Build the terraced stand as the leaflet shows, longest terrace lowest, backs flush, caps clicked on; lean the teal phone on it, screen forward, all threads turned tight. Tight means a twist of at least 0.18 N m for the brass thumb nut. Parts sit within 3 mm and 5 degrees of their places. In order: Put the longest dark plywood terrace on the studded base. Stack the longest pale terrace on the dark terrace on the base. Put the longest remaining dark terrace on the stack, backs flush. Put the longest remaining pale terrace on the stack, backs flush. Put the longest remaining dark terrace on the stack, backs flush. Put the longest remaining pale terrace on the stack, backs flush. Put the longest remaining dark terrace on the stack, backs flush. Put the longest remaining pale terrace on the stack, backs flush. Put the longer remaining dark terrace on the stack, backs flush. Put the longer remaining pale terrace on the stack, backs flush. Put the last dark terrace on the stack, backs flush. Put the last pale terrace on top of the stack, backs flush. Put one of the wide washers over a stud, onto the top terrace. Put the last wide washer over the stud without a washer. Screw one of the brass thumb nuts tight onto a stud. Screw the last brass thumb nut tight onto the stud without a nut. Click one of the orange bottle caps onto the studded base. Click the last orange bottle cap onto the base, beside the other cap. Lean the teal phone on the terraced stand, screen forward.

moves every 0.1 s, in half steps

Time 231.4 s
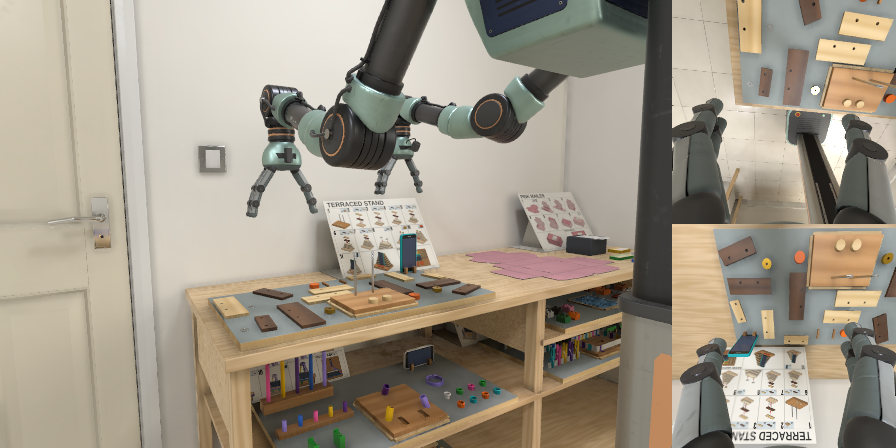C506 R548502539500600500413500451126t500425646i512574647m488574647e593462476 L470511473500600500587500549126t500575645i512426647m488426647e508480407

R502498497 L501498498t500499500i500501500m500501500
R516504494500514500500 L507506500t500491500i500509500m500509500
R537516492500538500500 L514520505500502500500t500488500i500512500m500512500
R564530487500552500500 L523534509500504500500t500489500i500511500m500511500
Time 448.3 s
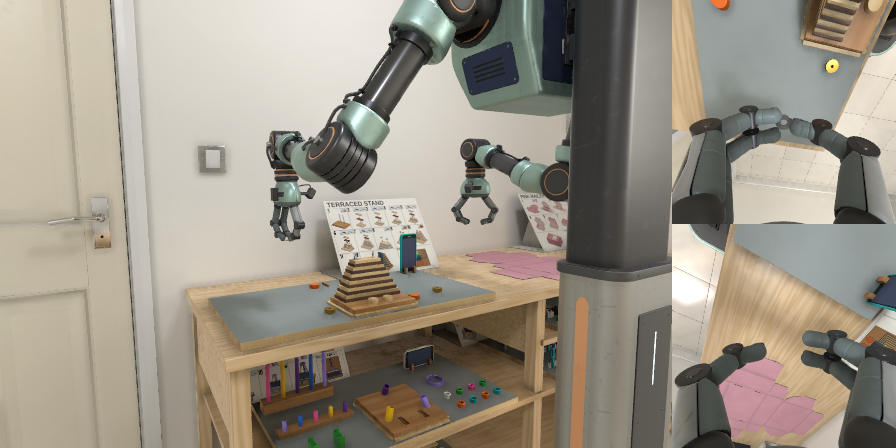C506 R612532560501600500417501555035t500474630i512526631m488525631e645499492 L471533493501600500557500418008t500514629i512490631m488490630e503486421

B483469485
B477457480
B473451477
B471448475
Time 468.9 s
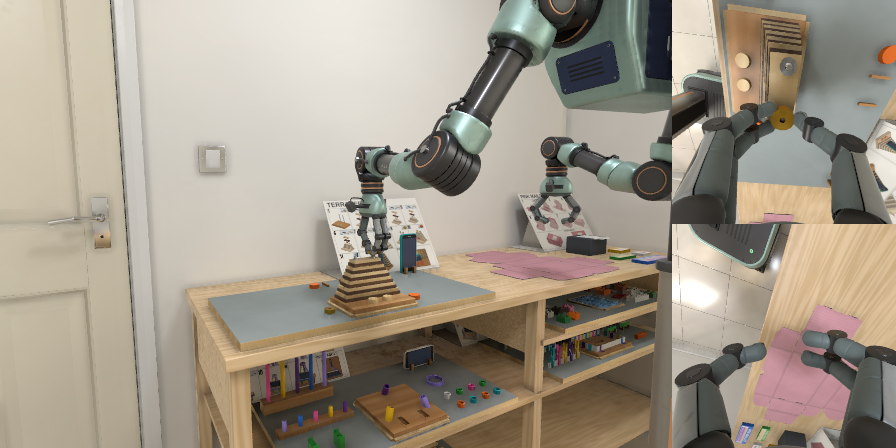C506 R672532554500600500424500566035t500474630i512526631m488525631e696499483 L524541508500600500446500584019t500519645i512483646m488482646e550489433

L504498500500410500500t500502500i500498500m500499500
L504498502500390500500t500503500i500497500m500498500
L503498499500386500500t500504500i500497500m500497500
L501498498500384500500
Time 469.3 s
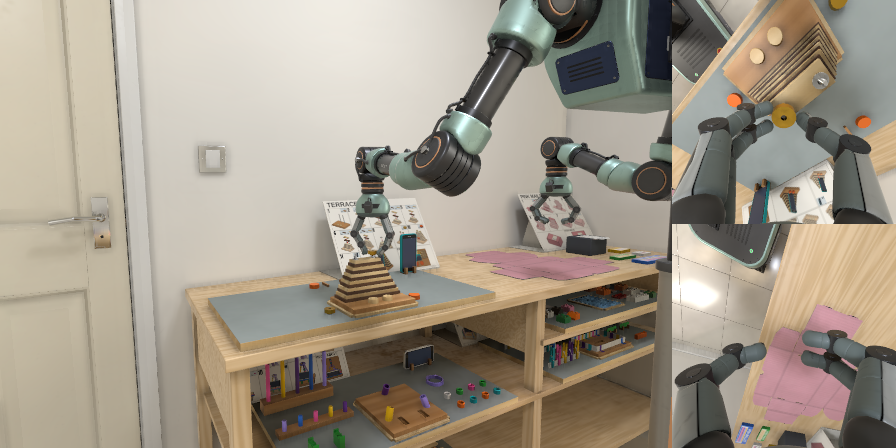C506 R672532555500600500424500566035t500474630i512526631m488525631e696499483 L524541508500600500402500521026t500523646i512480646m488480646e550489433

L500498496500386500500i500498500m500498500
L501498498500384500500i500498500m500498500
L501498498500388500500i500498500
L503498499500386500500m500498501
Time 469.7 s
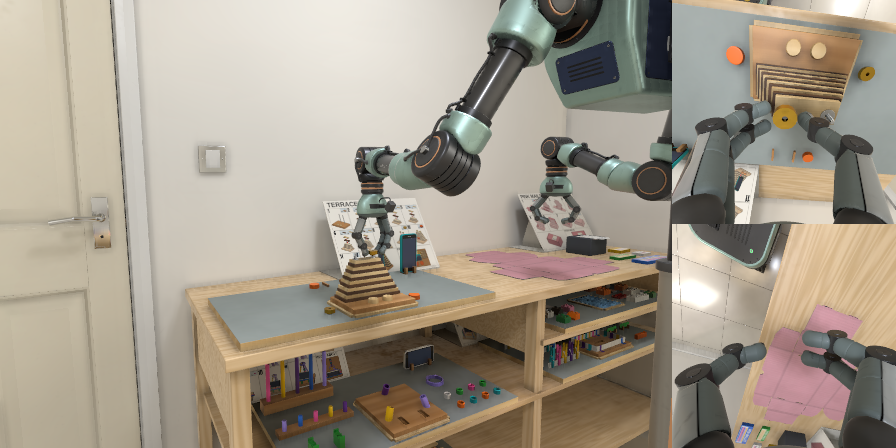C506 R672532555500600500424500566035t500474630i512526631m488525631e696499483 L524541508500600500419500442029t500524646i512477646m488478646e550489433

L501496498500386500500
L503496499500386500500
L501498498500386500500
L503498499500386500500
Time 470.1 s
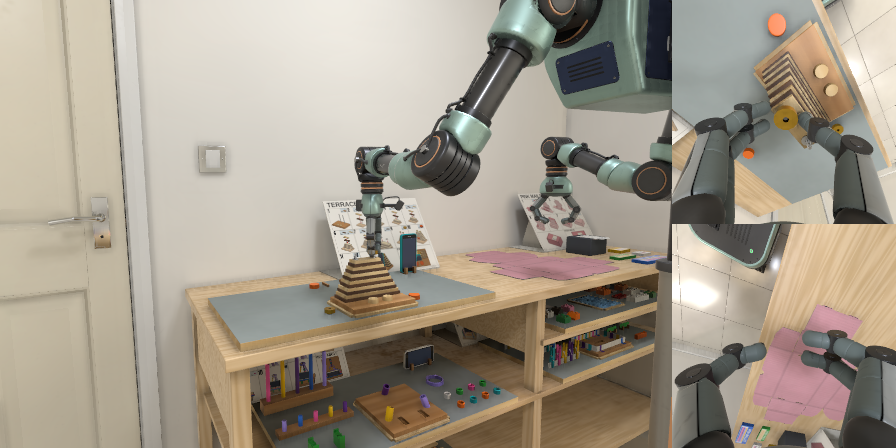C506 R672532555500600500424500566035t500474630i512526631m488525631e696499483 L524541508500600500489500401030t500524646i512477646m488477647e550489433

L501498498500388500500
L503498499500386500500
L501498498500388500500
L503498499500386500500
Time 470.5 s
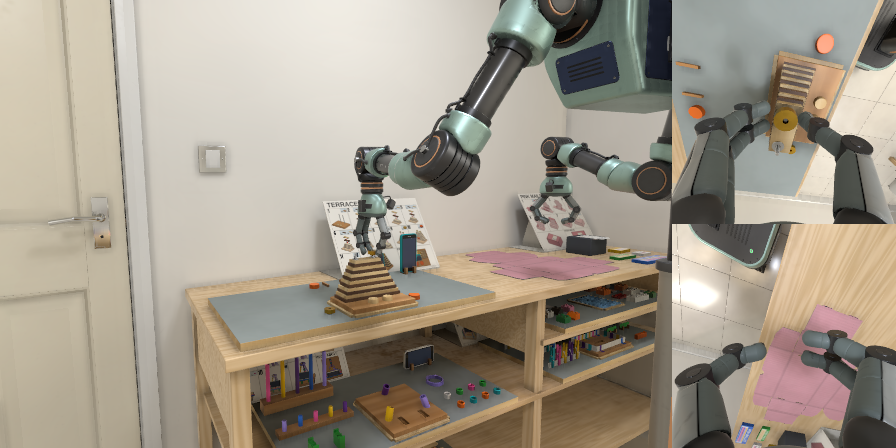C506 R672532555500600500424500566035t500474630i512526631m488525631e696499483 L524541508501600500566500425030t500524646i512477646m488477647e550489433

L501498498500384500500
L503498499500386500500
L502498496500384500500
L504498497500388500500
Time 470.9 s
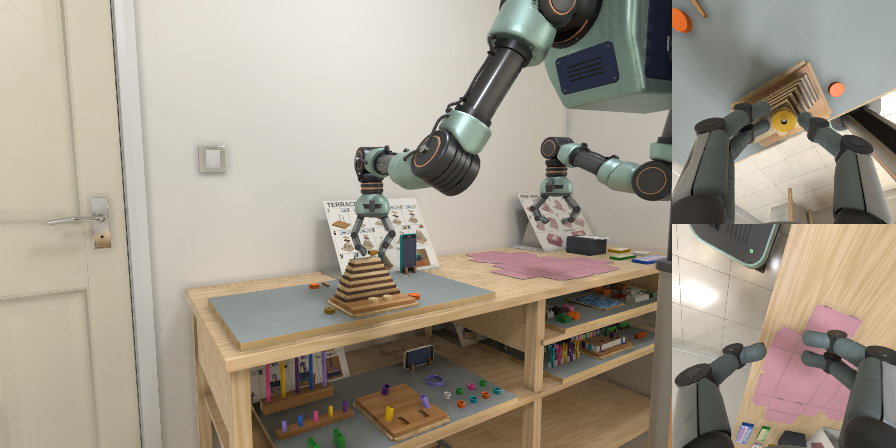C506 R672532555500600500424500566035t500474630i512526631m488525631e696499483 L524541508501600500600499500030t500524646i512477646m488477647e550489433

L501498498499386502500
L501498498499388502500
L503496499500386500500
L503496499500384500500
